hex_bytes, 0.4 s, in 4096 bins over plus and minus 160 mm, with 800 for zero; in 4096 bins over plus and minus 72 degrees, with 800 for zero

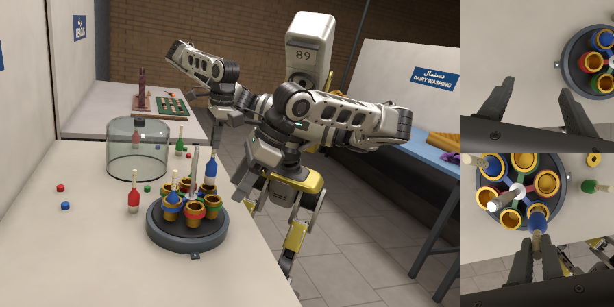R 4 306 786, 0 100 -1, -28 1 96, 12. L 63 294 527, -34 94 -1, -3 0 100, 60. Base. Camera 571, 6 39 92, 99 -16 0

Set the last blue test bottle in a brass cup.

80C80C8FF800800800FFF80080080080080080073B800800800
